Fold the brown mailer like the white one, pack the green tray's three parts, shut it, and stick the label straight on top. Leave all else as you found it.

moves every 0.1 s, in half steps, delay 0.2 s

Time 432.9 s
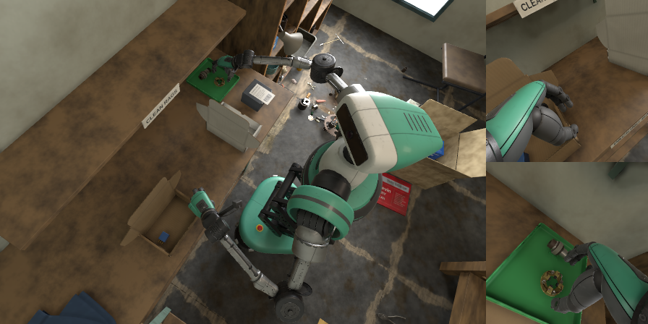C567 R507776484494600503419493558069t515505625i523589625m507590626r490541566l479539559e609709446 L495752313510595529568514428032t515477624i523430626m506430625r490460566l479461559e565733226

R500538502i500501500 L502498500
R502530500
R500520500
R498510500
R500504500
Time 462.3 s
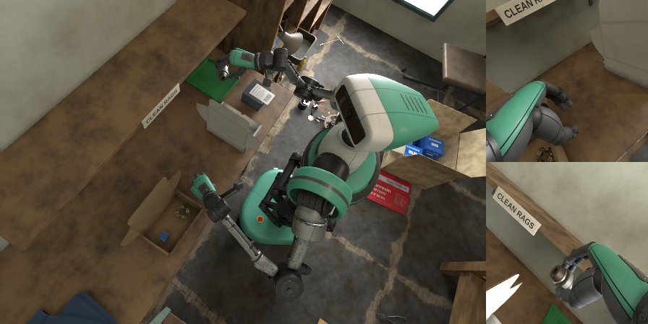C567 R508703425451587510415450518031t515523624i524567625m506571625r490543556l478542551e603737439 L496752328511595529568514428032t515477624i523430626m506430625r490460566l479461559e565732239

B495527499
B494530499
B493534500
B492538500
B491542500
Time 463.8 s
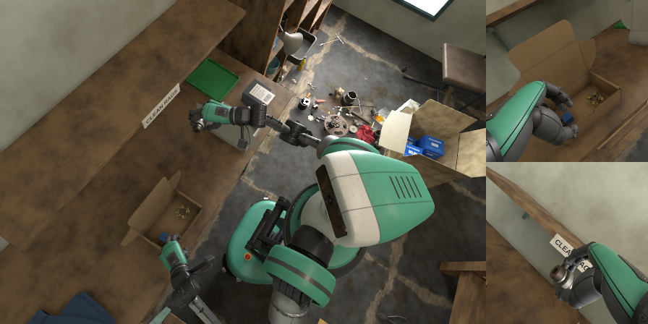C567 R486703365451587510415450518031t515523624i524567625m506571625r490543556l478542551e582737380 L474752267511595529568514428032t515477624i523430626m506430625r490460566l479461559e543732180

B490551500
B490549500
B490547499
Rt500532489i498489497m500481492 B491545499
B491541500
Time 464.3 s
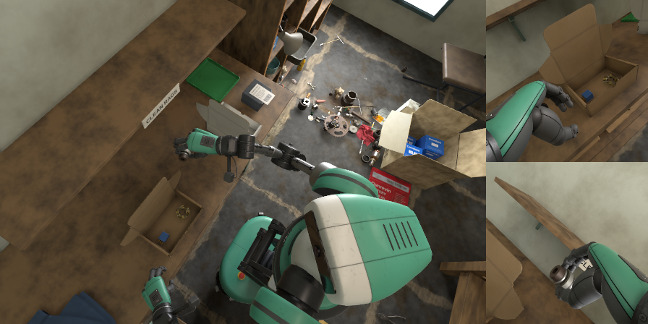C567 R475703336451587510415450518031t515523624i524567625m506571625r490543556l478542551e571737349 L463752239511595529567514428032t515477624i523430626m506430625r490460566l479461559e531732148

B492538500
B493534500
B494530499
B495525500
B496521500
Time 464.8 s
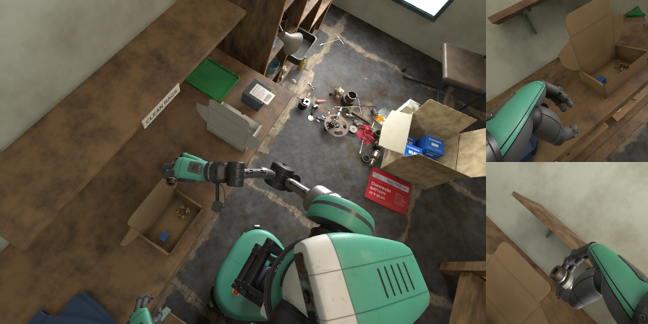C567 R468703316451587511415450518031t515523624i523567625m507571625r490543556l478542551e564737330 L456752219511595529567514428032t515477624i523430626m506430625r490460566l479461559e524732130

B496516500
B497511500
B499506500
hold
hold
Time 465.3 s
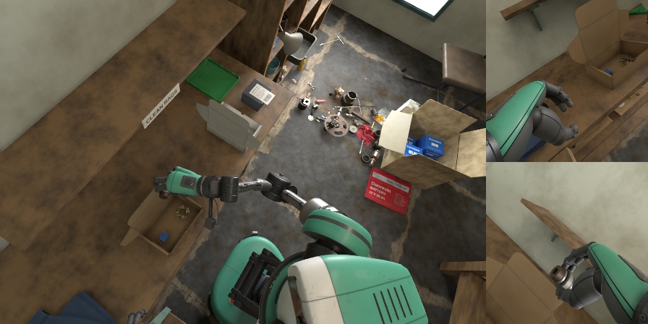C567 R465703308451587511415450518031t515523624i523567625m507571625r490543556l478542551e561737322 L452752210511595529567514428032t515477624i523430626m506430625r490460566l479461559e521732122

hold
hold
hold
hold
R500498500
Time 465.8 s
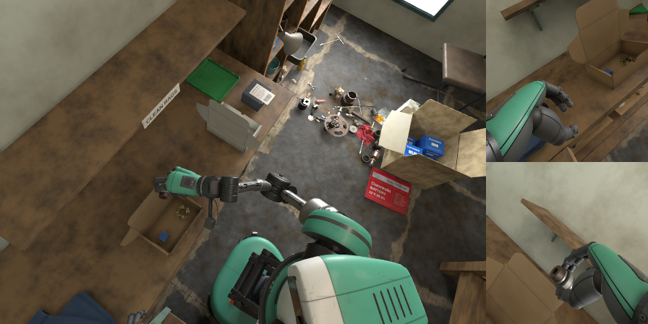C567 R465703308451587510415450518031t514523624i523567625m507571625r490543556l478542551e561737323 L452752211511595529567514427032t515477624i523430626m506430625r490460566l479461559e521732122

Rt502532489
hold
hold
R511522485500484496500
R520548474499470492500
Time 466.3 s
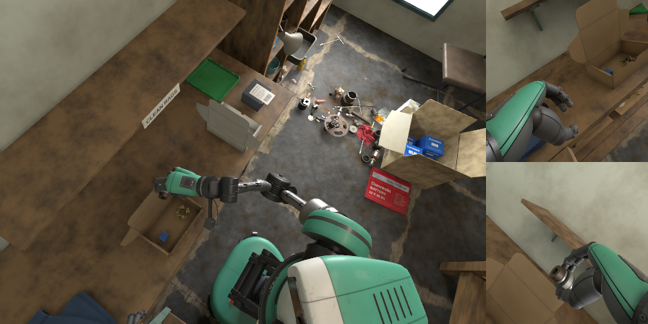C567 R465703308451587511415450518031t515523624i523567625m507571625r490543556l478542551e561737322 L452752211511595529567514427032t515477624i523430626m506430625r490460566l479461559e521732122

R518562473499464492500
R512562475499462492500
R504566478501462490500
R499570482501462490500
R495572484501462492500
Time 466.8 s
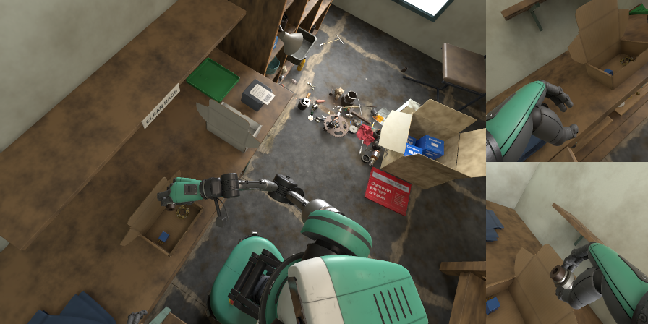C567 R469719301457590496410457491031t515523624i523567625m507571625r490543556l478542551e571742323 L452752211511595529567514427032t515477624i523430626m506430625r490460566l479461559e521732122

R493574485501462492500
R493572483503462492500
R491570485503462492500
R489566485505462492500t503532489m499480491
R489560485505464492500
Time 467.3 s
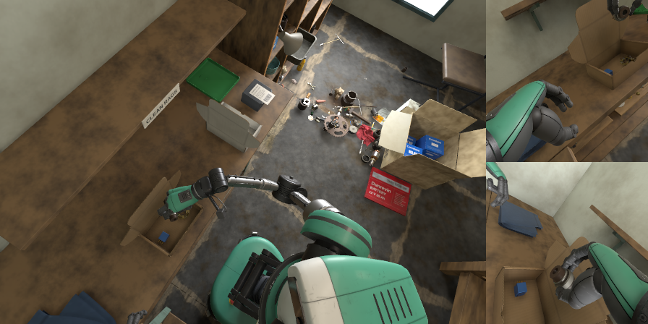C567 R467739296469594484416465458031t515523624i523567625m507571625r490543556l478542551e574744323 L452752211511595529567514427032t515477624i523430626m506430625r490460566l479461559e521732122

R489558483506464494500
R491562485506464494500
R491578487506470496500
R493592491506478498500
R496588494502488498500
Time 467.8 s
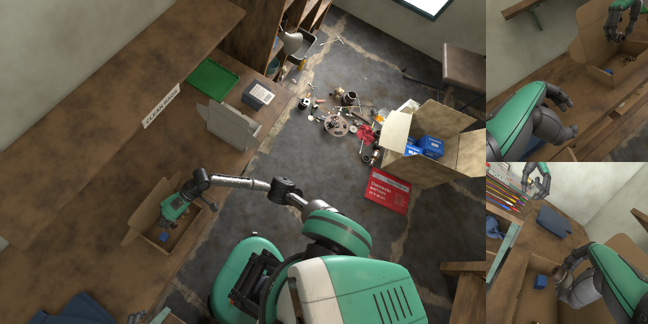C567 R465755292480596481430472434031t516523624i523567625m507571625r490543556l478542551e568743321 L452752211511595529567514427032t515477624i523430626m506430625r490460566l479461559e521732122

R498574500
R498566500
R498562500
R500546500
R500528500
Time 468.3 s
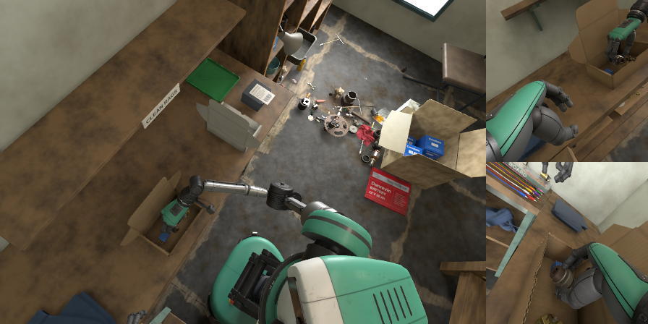C567 R464777291483597480435474428031t516523624i523567625m507571625r490543556l478542551e567746316 L452752211511595529567514427032t515477624i523430626m506430625r490460566l479461559e521732122

R500520500
R500516500
hold
R502502500
hold
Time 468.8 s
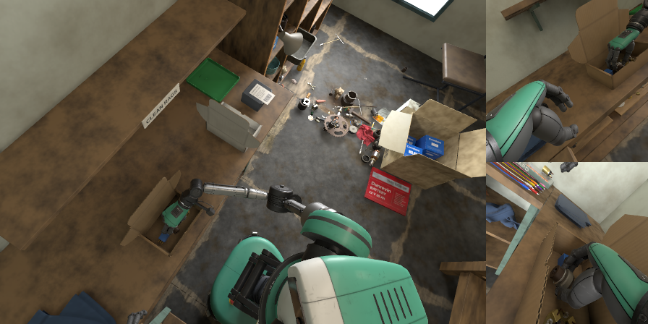C567 R464784291483597480435474428031t516523624i523567625m507571625r490543556l478542551e568748314 L452752211511595529567514427032t515477624i523430626m506430625r490460566l479461559e521732122

hold
R500500500t501525493i499492498m499485495 L475496538506500496500
Rt500509498i500497499m500495498 L448492576513498489500
R498500502500500500500t500499500i500501500m500501500 L435492593515496487500
R498498502t500499500i500501500 L435492591515496489500
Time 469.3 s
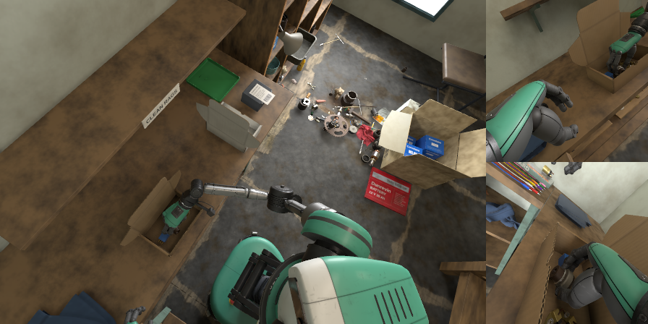C567 R464784291483597481435474428032t516523624i523567625m506571625r490543556l478542551e568748314 L449751216513594532568515428032t515477624i523430626m506430625r490460566l479461559e518731123

Rt500498500i499502500m500501500 L435490589515496491500e419506561
R500494500t500498500i500502500m500502500 L435490589517496491500
R500478500t500494500i500507500m500505500r500499501l500499501 L435490593517496491500
R500460500t499494500i500510500m500507500r500500503 L435490593515496491500
R500450500i500508500m500504500r500499504l500499504 L439490591515496491500
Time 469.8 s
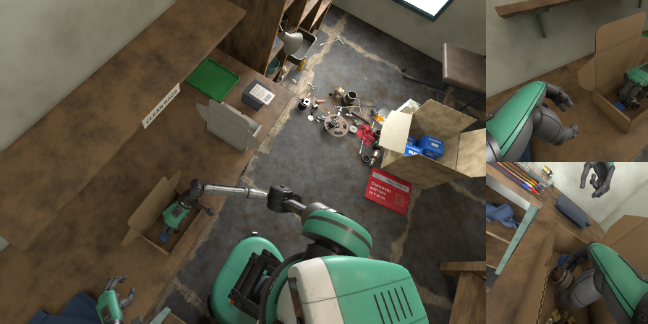C567 R464784291483597481435474428038t516519624i523570625m507574625r490543556l478542551e568748314 L432749240522587544571517432032t515477624i523430626m506430625r490460566l479461559e493729136

R504444502t500499500m500501500r500497504 L448492580515496491500
R515430511498506498500r500498505l501499506 L468494551
R528420520496514494500r500499505
R543438533493522492500l501499504
R555466542489528491500r500500502 L502498500
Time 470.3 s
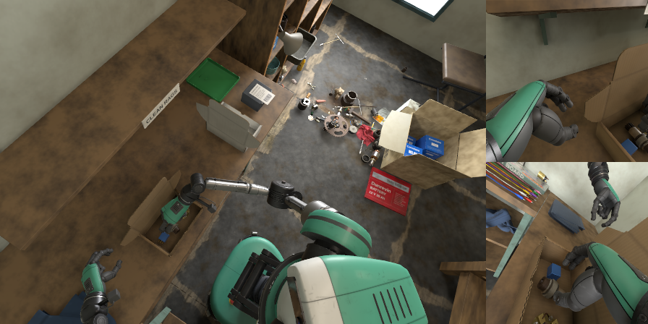C567 R466766294483597480431474432050t515515624i524579625m507579625r490540564l478540557e570745319 L420747259527580553574518435032t515477624i523430626m506430625r490460566l479461559e482736160

R560488549487532489500r500500501
R558498552487532489500r500500501 L500500502
R552498554485532491500
R546492555485532493500
R541486557485530493500
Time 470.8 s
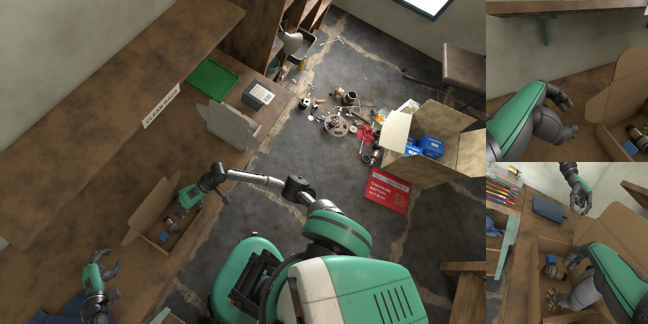C567 R481761306484595474413474457050t516515624i524579625m507579625r490540566l479539559e588746325 L420747260527580554574519435032t515477624i523430626m506430625r490460566l479461559e482736160

R533482562483530493500
R523478566483530493500
R515476567483530493500
R507476568484530495500
R499480568482530495500
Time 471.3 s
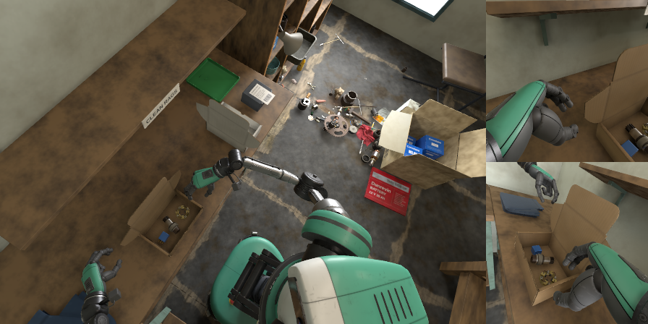C567 R488757320482592466404475484050t516515624i524579625m507579625r490540566l479539559e597745327 L420747259527580554574519435032t515477624i523430626m506430625r490460566l479461559e482736160

R489482569482530495500
R479482568482530497500
R469482561482530499500
R460482553482530499500
R449480546482530499500
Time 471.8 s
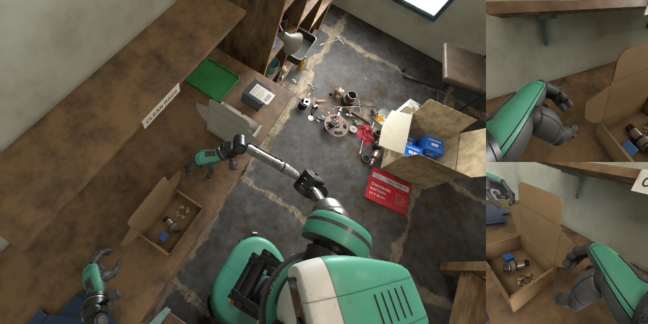C567 R486751338474586457404478515050t516515624i524579625m507579625r490540566l479539559e597742329 L420747259527580554574519435032t515477624i523430626m506430625r490460566l479461559e482736160

R447482538482526501500
R466488523490516503500
R487496507
R500500500500502500500
hold
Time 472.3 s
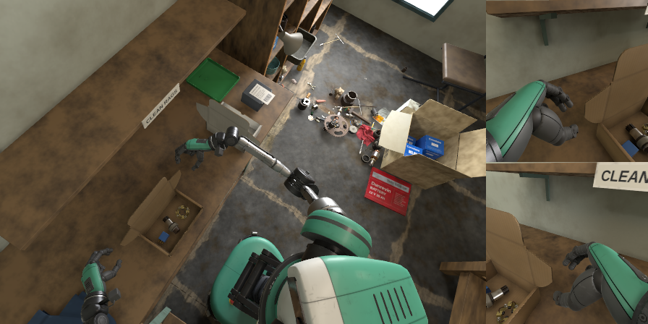C567 R475747348464580452409481538050t516515624i524579625m507579625r490540566l479539559e587741329 L420747259527580554574519435032t515477624i523430626m506430625r490460566l479461559e482736160

hold
R489500483t499503500i500498501m500498501 L512500519
R479500466t499505500i500496501m500496501 L523500538
R475498458i500495500m500495500 L528498548
R475498458t500504500i500494500m500494500 L530498548502502500500
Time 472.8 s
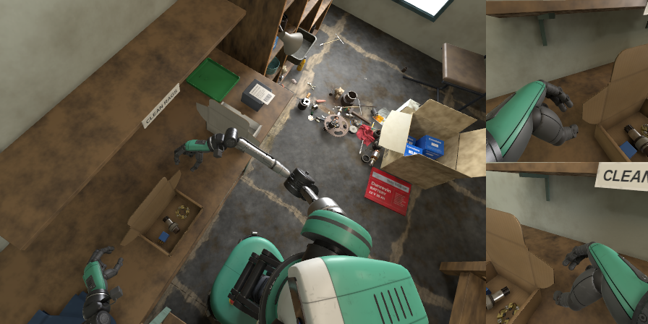C567 R473747345464580452409482538047t515516624i524578625m507578625r490540566l479539559e587741329 L422747262527580554574519435032t515477624i523430626m506430625r490460566l479461559e482736160

R475498458t500504500i500495500m500495500 L530498548
R475498462t500504500 L528500544
R484498477t501507499i500496499m500496499r500500499 L516498529
Rt500501500i500499500m500499500r500501500
R500500498r500500501
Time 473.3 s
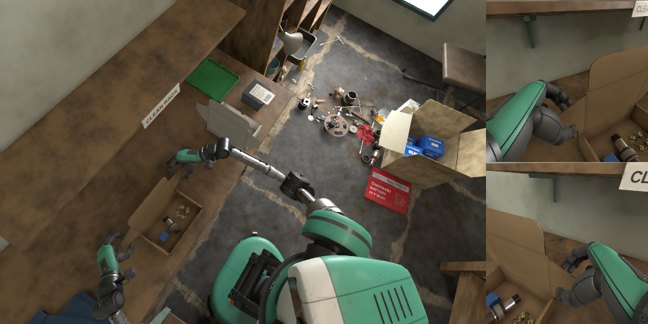C567 R466747335464580452409481538032t515524624i523570625m507570625r490540566l479539559e582743326 L429747274527580554574519435032t515477624i523430626m506430625r490460566l479461559e482739167

Rt500498500r500500501
hold
hold
L500500498
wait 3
Rt500504501i500494500m500495500 Lt500495500i500506500m500505500
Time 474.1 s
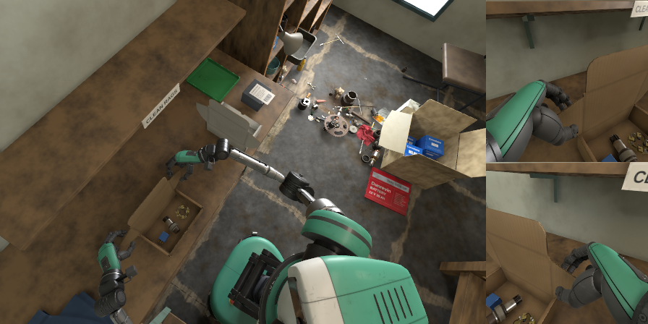C567 R466747335463580452409481538032t515523624i524570626m507570625r490540566l479539559e582743326 L429747274527580554574519435032t515477624i523430626m506430625r490460566l479461559e482739167

hold
Rt500505500i500494500m500494500 Lt500495500i500506500m500505500
Rt500506500i500494500m500494500 Lt500496500i500506500m500505500
Rt500506500i500494500m500494500 Lt500496500i500506500m500505500
Rt500505500i500494500m500494500 Lt500496500i500506500m500505500
Rt500506500i500494500m500494500 L500500500t500496500i500502500m500505500
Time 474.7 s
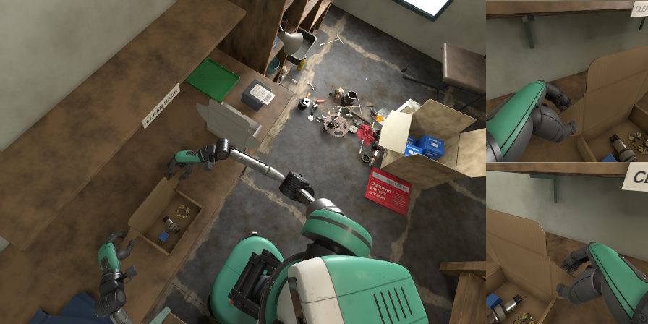C567 R466747335463580452409481538017t515530625i524561626m507562626r490540566l479539559e582743326 L429747274527580554574519435018t515470624i523438626m506437625r490460566l479461559e482739167

Rt500506500i500494500m500494500 Lt500496500i500500499m500505500
Rt500506500i500493500m500494500 Lt500496500m500505500
Rt500506499i500498499m500495499 Lt500495500m500505500
Rt500506498i499495498m499498498r500500499 Lt500495500m500505500
Rt501516494i498491496m499495496r500500497l500500498 Lt500495500
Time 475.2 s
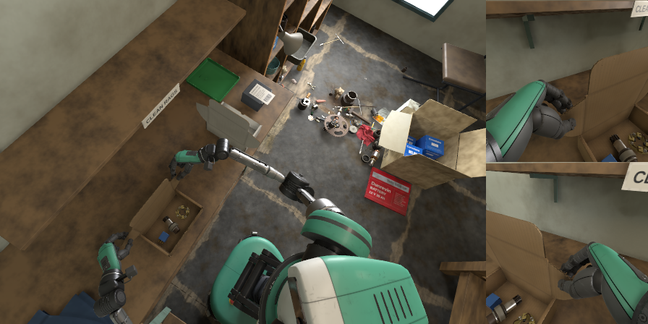C567 R466747335463580452409481538001t515537625i524554627m507552626r490540566l479539559e582743326 L429747274527580554574519435005t515463624i523441625m506446626r490460566l479461559e482739167

Rt502523489i496486494m499491494 Li500499500m500501499
Rt503524489i496485494m499490495r500500497l501500497 Lt501491497i500503499m500505497r500500499
R502498500i496485494m499490495r500500497 Lt502482492i499508497m499510494r500500497l501499498
Rr500500497l501501497 Lt503476488i498511496m499513492
R504498498496508500500r500500497 L502498498502492498500t502478489m499514492r500500497l501500497
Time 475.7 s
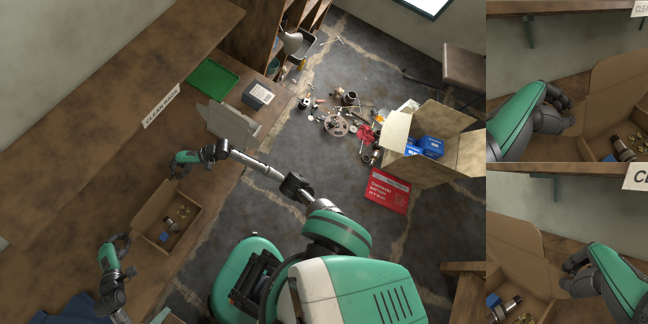C567 R466747335463580452409481538000t515540624i524554626m505551624r490540563l479539557e582743326 L429747274527580554574519435000t515459624i523442624m506447626r490460566l479461559e482739167

R508500495490522499500t502523490r500500497l500500498 L508498495503478492500t502478490r500500497l500500498
R511500491486530499500r500501497l500500498 L513498493505470486500r500500497l500500498
R513500491484534497500 L515498491507466483500r500500497l500500498
R513500491484534497500 L515498493507466483500r500500497l500499498
R511500489484534497500r500501498l500501499e510528469 L514498497507466483500
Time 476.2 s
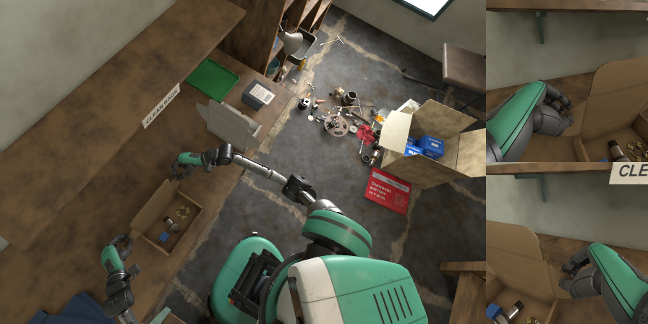C567 R468747333455576453419487557000t515539624i523553626m506551624r490541558l479540553e586747324 L431747274522576561586514451000t514459624i522445624m502448625r490460561l479461555e486742164

R509500487482534497500 L514500499507466483500r500499497l500499498
R507500487482534497500 L516500499507466483500
R507500485482534499500r499501499l500501499 L518500501507466481500
R507500483482534499500 L518500503507466481500i500505498m503515492r499499499l500499499e520522519
R505500484482534497500 L518500505505466482500
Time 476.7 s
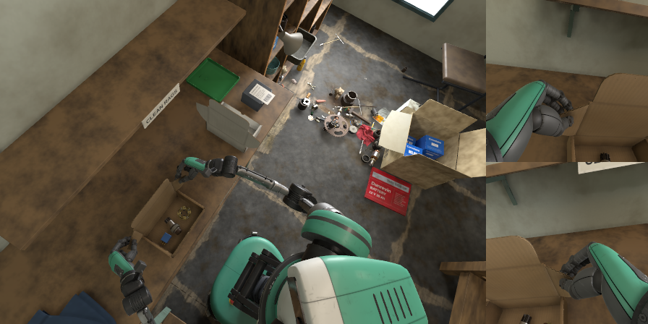C567 R470747331442570459441498581000t514539624i523552626m506551624r490542556l478541552e587753315 L433747273512570571598502482000t513459624i522446623m502447625r491459557l479459552e492748165

R503500482482532497500 L519500507507466483500
R500500480482532497500 L519500509507466483500m502516492r500498499l500500499
R500502480482534497500 L519500509507468481500
R498502480482534499500 L519500511507468481500
R496502478482532499500e476506470 L517500511507466483500
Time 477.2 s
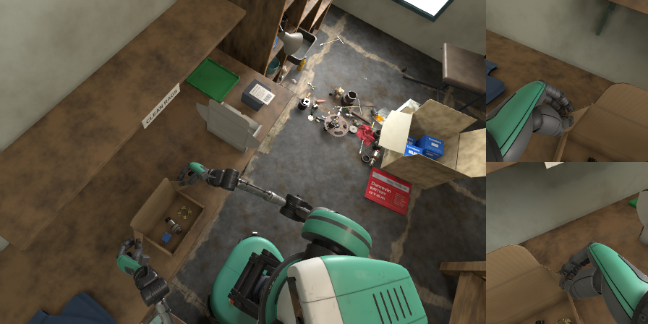C567 R471747329432566468466511594000t514539624i523552626m505551624r490542556l478542551e585757308 L436747273499566575599489510000t513459624i523446623m504447625r490457556l478458551e497753171

R496500478482532497500e479498492 L517498513507466483500
R494500478482532497500e478494498 L515498515509468481500t504476489m500514493
R494502478482532497500t504525489r500501500e476492506 L515500515509468481500
R492502477482532497500m500490496e473488514 L515500517509468481500e506502546
R490502477480532498500e469488510 L516500519507468483500e489492537
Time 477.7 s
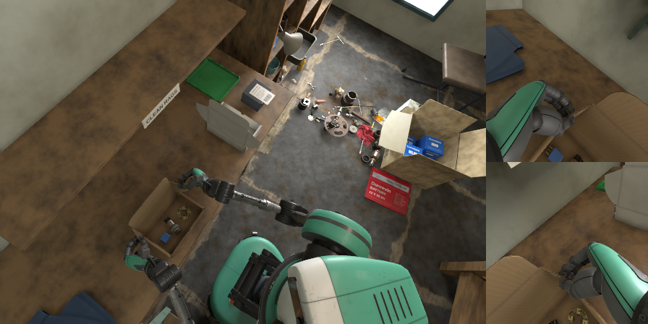C567 R471747326425563481498526597000t514539624i523552626m506553624r490542556l478542551e579758302 L439747274485563576588474539000t515460624i523447623m507446625r490457556l478458551e502757182

R488502479480530500500e466486507 L516498521507468483500i499503499m497515493e485488535
R488500477480530500500e465482511 L516498521509468481500e481484534
R488500475480530498500e463478515 L516498523509470481500e474480532
R484502475480530498500e459474515 L514500525509470481500e470474530
R482502475480530500500t506524490i498488495m497486494e456480497 L514500525509470481500i499503499m495519491e475474534
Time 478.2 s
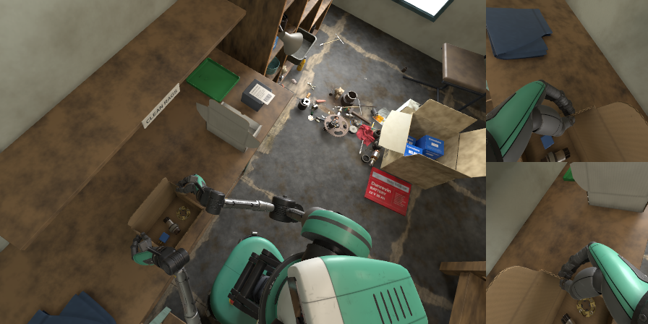C567 R470747323422563499532541586000t513539624i523552626m508556625r490543556l478542551e570753306 L441747277467563571564459566000t515459624i523446623m510442626r490457556l478458551e498754193

R486502479486516501500 L514500519507484487500e486486523
R497504486496492502500 L511502509504508498500t506478490e495500492
R505504492504476504500t508523490m498482492 L510504499502524506500m504525488e506510469
R510504495508472503500t508523490m498481491e539514507 L510504495501528508500e511514461
R506504494506476504500m498479489 L508502495502524506500
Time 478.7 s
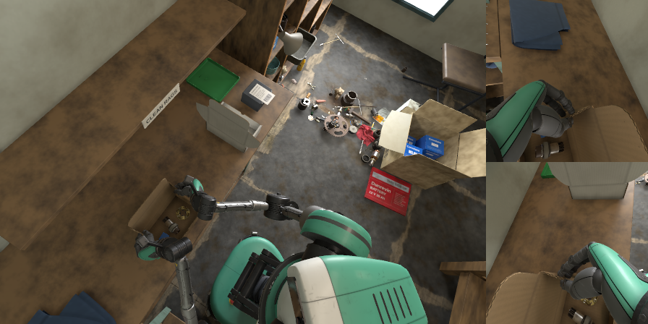C567 R469747321422563505541545579001t512540624i524552626m507558627r490543556l478542551e565751307 L442747278462563567554456572003t512460623i523446623m499438628r490457556l478458551e494750196

Rt508523490m500482491 L506500502t503480491i499506498
R497502492 L504498506504508500500m497525487
Rm498480489
Lt502480491i499505498m497526486
R495500492498494500500 L507498508m496524487
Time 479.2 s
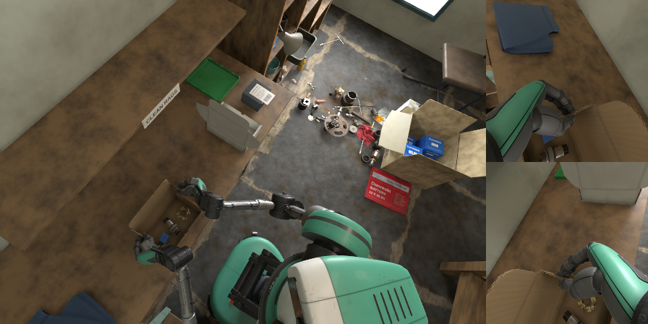C567 R470748321421561500532542585000t515539624i525552626m510556626r490543556l478542551e571753308 L442748276466562571563459566001t516458623i523444624m508440628r490457556l478458551e495752189

R501506488500494502500t508529486i495485493m497477487 L512504501504504502500t503474487i498508497m496530482
R512514477501496508500t509531485m497477486 L525516490509506507500t503473486i498509497m496531481
R522524470503496510500 L535526483511506511500
R524530470505494510500t511531485m498476486 L539534483511506511500
R520534472505494510500 L537540485509508511500
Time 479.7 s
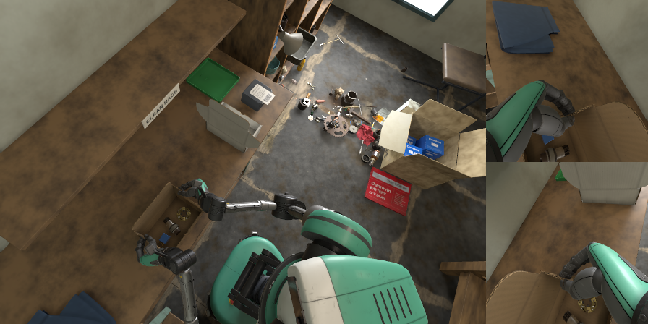C567 R473749320419558501530540586000t512540624i520552625m507557627r490543556l478542551e574754308 L445749274464558573565460564000t515458623i523445624m508440628r490457556l478458551e497754186

R518538475503494510500 L535544487509510511500
R516542477503492510500 L533550489507510509500t506472487i499506498
R515544481505492508500e552506504 L529554490505512510500e523502440
R511546483507490508500t514531484m498475485 L525558490503516514500e517494434
R509546487507486508500 L519560490501522518500e513488431
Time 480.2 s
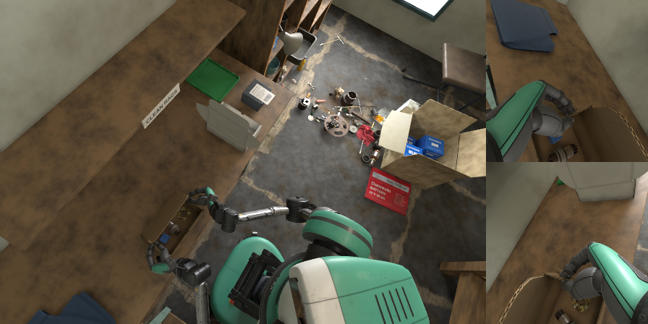C567 R480756315412548505524535591000t510539624i519551625m507556627r490543556l478542551e591759306 L452758269458546578574467559001t514459624i523445624m508441627r490457556l478458551e506758168

R509546489508482505500 L513552493499520514500t507470485e508486445
R511544491512480505500 L508536499498514504500m496527484e502490472
R508536493512482505500t514534483i501487494m498479486
R502526496
Rt508535483m498480488
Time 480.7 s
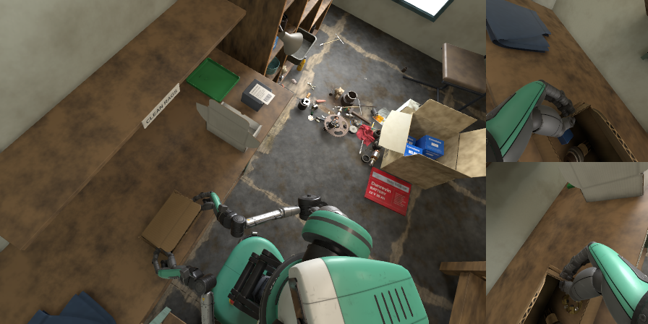C567 R484764313408540502512523596001t516536624i521551625m506553625r490543556l478542551e604757309 L455766266459540582582477552002t515460624i523445624m507442627r490457556l478458551e508756158

Ri496489495
hold
L500502506t504484494i499503499m499515493
R498510498t504535483 L500500504t501500500i500501500m500501500
L500496504t500501500i500499500m500499500
L500496504t500501500i500498500m499498500
